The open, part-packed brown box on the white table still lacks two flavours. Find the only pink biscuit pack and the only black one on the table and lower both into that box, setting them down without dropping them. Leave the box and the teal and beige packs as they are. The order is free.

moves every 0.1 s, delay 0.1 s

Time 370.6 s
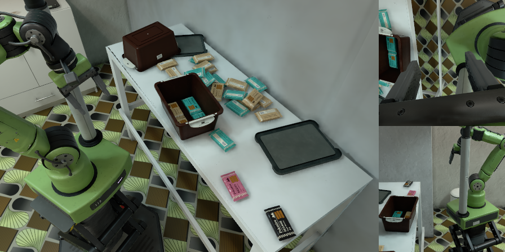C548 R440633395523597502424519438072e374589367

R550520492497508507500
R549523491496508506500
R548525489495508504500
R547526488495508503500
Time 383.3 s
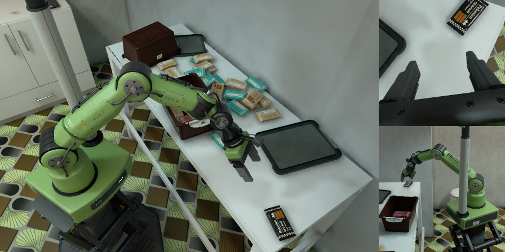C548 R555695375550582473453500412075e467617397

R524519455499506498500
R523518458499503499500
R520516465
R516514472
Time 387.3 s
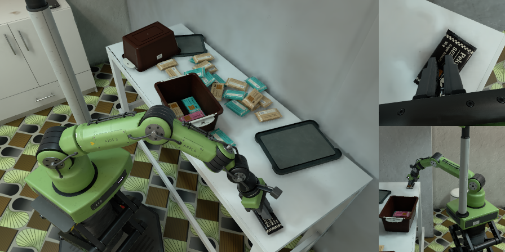C548 R561717354550585482465500406013e477634380

R480499507501493504500
R488493504501500503500
R495487500501507502540
R498486498501513502540
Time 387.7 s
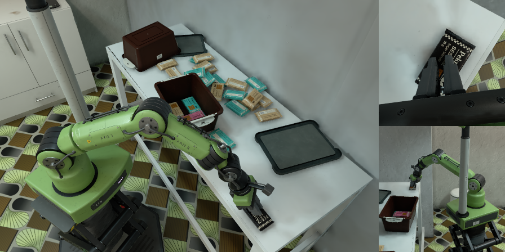C548 R556715356547587484466500406013e475629381

R498488498502517503540
R497491498502519504540
R497492498502519503540
R497492498501518503540
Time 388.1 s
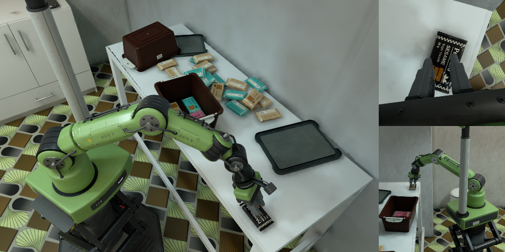C548 R555711355537589475443501418041e476630383

R497491498502518503530
R498492498502519502500
R498493497502519502500
R498498499502518502500
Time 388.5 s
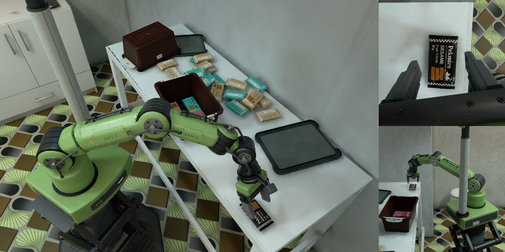C548 R555708355526591469423501437071e478635383

R499502498502516502500
R499503499502509501500
R498501499501503500500
hold
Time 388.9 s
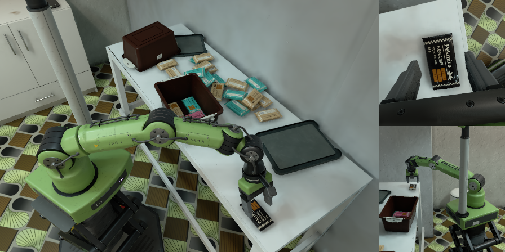C548 R555710354520593468414501449071e480642382

hold
R499506502498500499500
R500513503497500499500
R499516503
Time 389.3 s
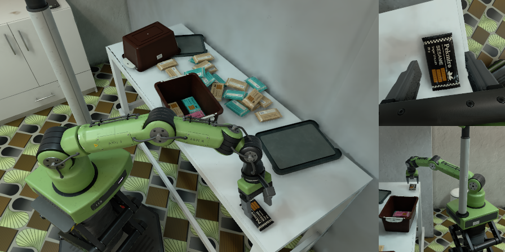C548 R555713355520592466414500449071e480643384

R499515500499500499500
R498513500
R499510500499500499489
R498508500500500500500
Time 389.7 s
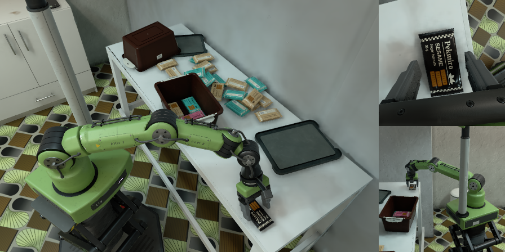C548 R555719355521591465414500449071e481646385

R498507500
hold
hold
hold
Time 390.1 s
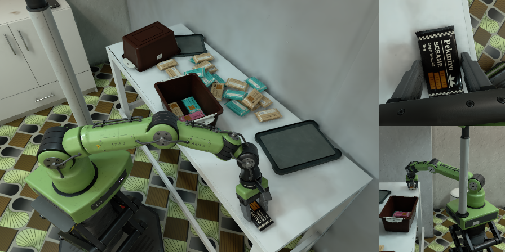C548 R555721355521591465414500449060e481647385

R499498500500500500492
hold
R498499499500500500497
hold
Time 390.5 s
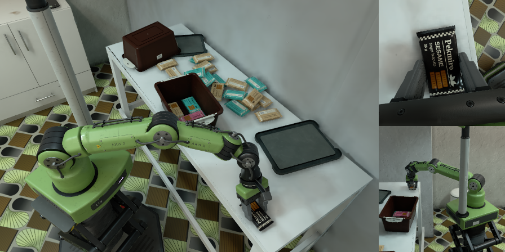C548 R555721355521591465414500449052e481647385

R499499500500500500490
R499499500500500500490
R498499500500500500505
hold
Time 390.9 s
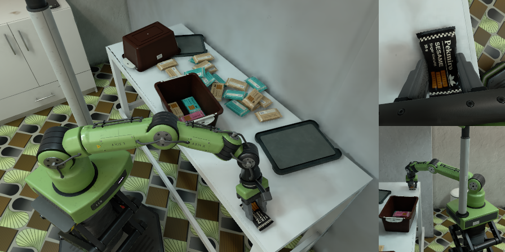C548 R555721355520591465414500449046e481647385

hold
hold
R498494499500500500519
R498489499501500500500
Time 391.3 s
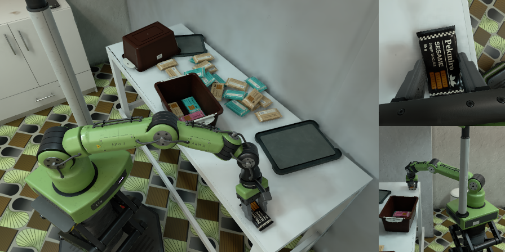C548 R555720355520591465414500449066e481647385

R498483498
R498481497502500500500
R498478497502500501500
R498477497502500501500
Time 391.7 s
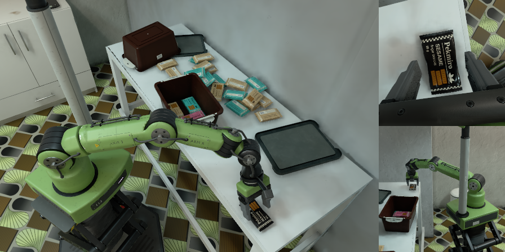C548 R555713354520592467414500449071e480643383

R498485499
hold
R499498500
hold
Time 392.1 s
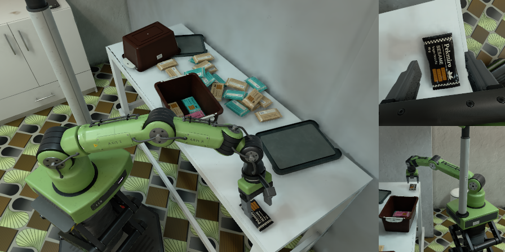C548 R555710354519593468414500449071e480642382

hold
R498506501499500499500
R498514502498499498500
R498517502498499499500
R498515501498500499500
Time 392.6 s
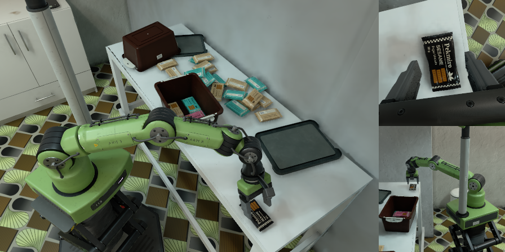C548 R554714355521592466414501448071e480643384

R499513500
R499511500500500500489
R498508500
R498507500
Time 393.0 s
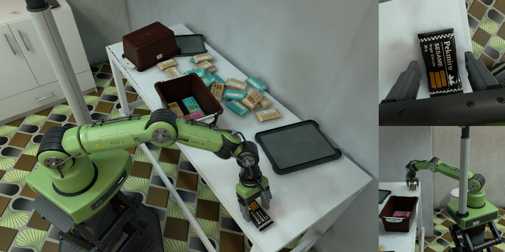C548 R555720355521591465414500448071e481646385

hold
R499500500
hold
R498498500500500499492
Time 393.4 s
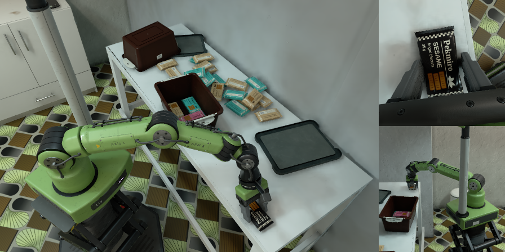C548 R554721355521592465414500448060e481647385

hold
R499498500500500500497
hold
hold
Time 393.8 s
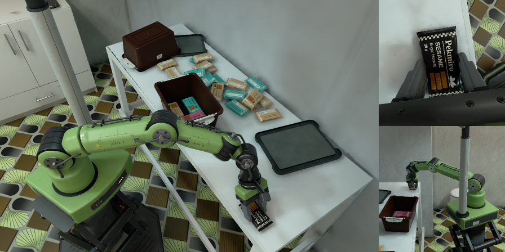C548 R554721355521591465414500448051e481646385

hold
hold
R495490501
R491481502
R486472507
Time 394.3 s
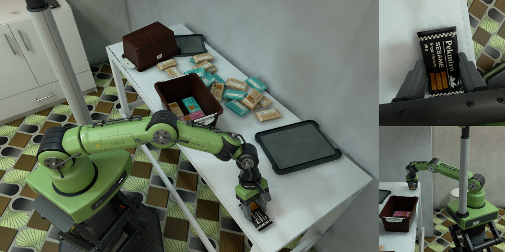C548 R554719355521591465414500448051e480642386

R482468513
R480466521500499500500
R479467527500498500500
R480473528500496501500
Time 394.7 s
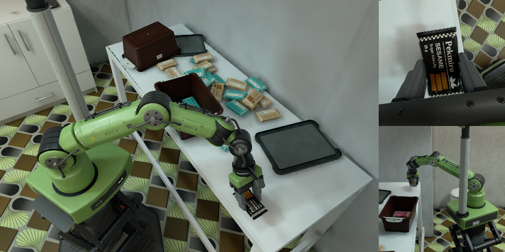C548 R547706362522591466415501447051e473626392

R484479525500495501500
R490489515
R496496505500499500500
hold
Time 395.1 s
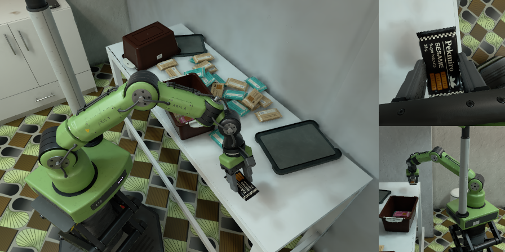C548 R542699371523591467418500443051e468620396

hold
hold
R492491513501494501500
R485483528501487501500
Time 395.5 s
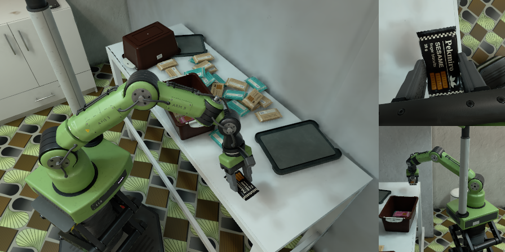C548 R542699371523592467418500442051e467618397

R479477542501479501500
R477476548502474501500e471470508
R476477552502470502500e471472505
R475479553502469502500
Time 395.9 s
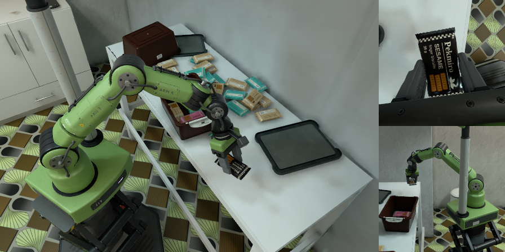C548 R534691389531593478441501419051e455606401

R475482555501470503500
R475483556501470503500
R475485556501470503500
R474487555500470503500
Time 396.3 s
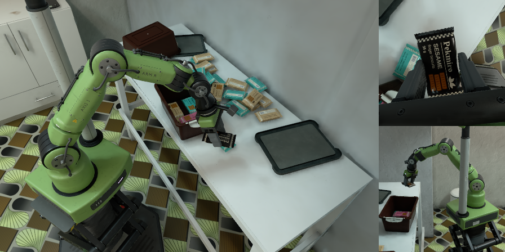C548 R524683413533594494482500402051e445599404

R474489556500470503500
R474491557500471502500
R474494557500475502500
R473497556500481502500
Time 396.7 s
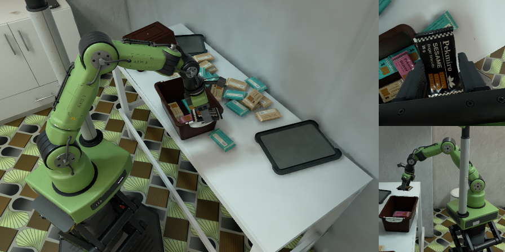C548 R513680437530595508525500403051e441598409

R474501555500488501500
R476504552500494500500
R479508546
R483510537
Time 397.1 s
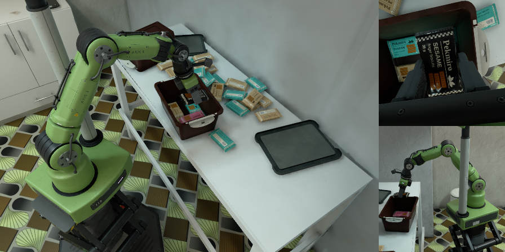C548 R503681460527596512540500408051e438601418

R489507521501500500500
hold
hold
hold
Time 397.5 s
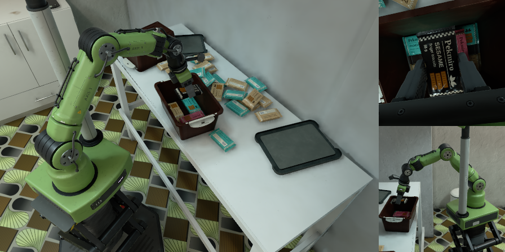C548 R500684468527596512540500408051e438603421

hold
hold
R500499500
R500499499
R500499499
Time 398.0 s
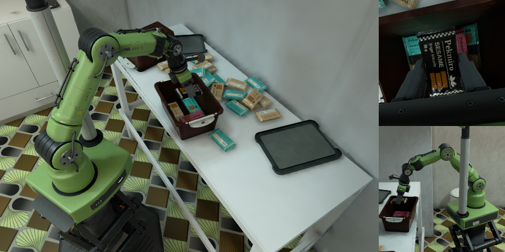C548 R500684468527596512540501408051e438603421

hold
hold
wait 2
R494508511
R489518523
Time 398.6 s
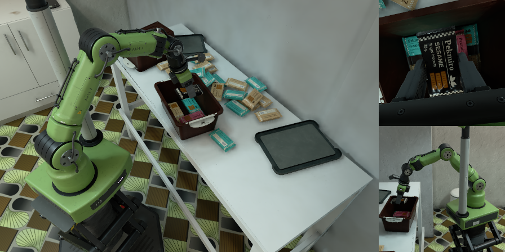C548 R500684468527596512540501408051e438604423

R487529527
R489535523
R492536516
R495534509
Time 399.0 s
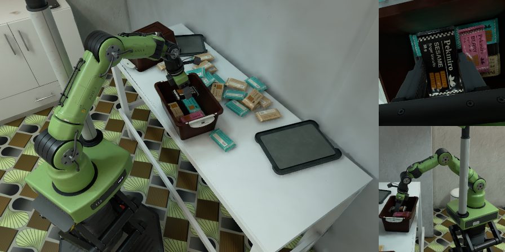C548 R496698479526596512540500408051e440612431

R497529504
R498524501
R499518500
R499515499
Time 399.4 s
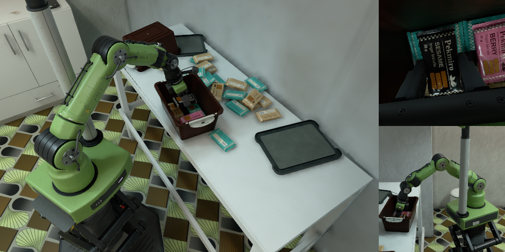C548 R495710481527596512540500408051e442617435

R499512499
R499509499
R499504499
hold
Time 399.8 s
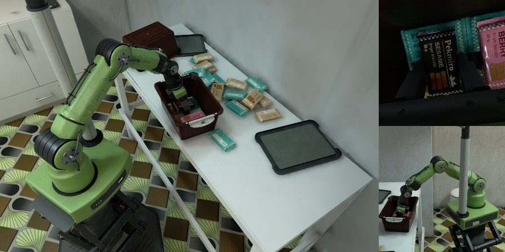C548 R495715481527596512540501408051e443620436

hold
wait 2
R500499500500500500515
hold
R499499499
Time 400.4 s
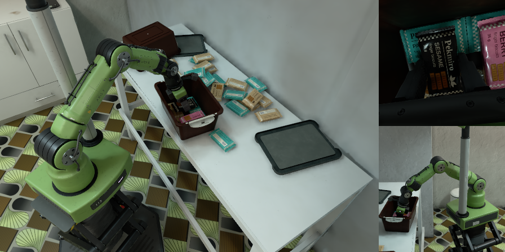C548 R495715481527596512540501408051e443620436

hold
hold
hold
R500496499
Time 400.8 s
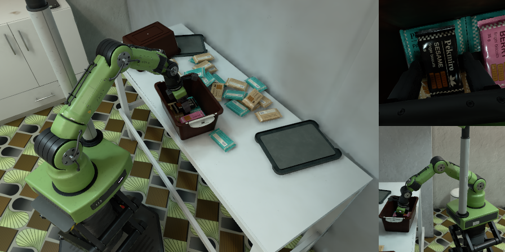C548 R495715481527596512540501408066e443620436

R499488499
R499479499
R497469497
R495462494500500500528
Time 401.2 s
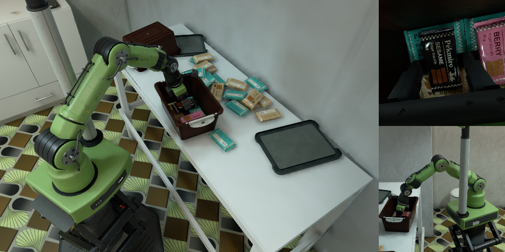C548 R495708481527596512540501408066e441615434

R491456491
R488453488
R485451485
R484453483
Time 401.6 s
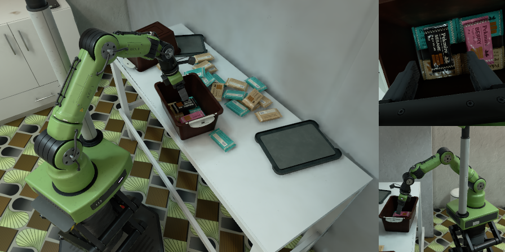C548 R490688476527596513540501408092e434604426

R485458483
R486463484
R488470486
R490478489
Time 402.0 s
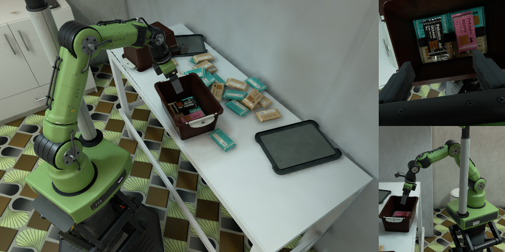C548 R484673469527596513540501408094e426595417

R494488494
hold
hold
hold
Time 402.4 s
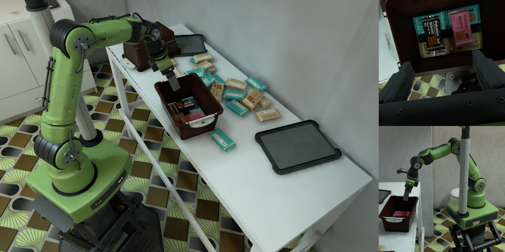C548 R483670468527596512540501408094e425594415

hold
hold
hold
hold
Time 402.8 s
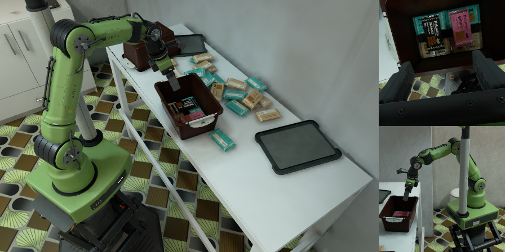C548 R483670468527596512540501408094e425594415

hold
hold
hold
hold
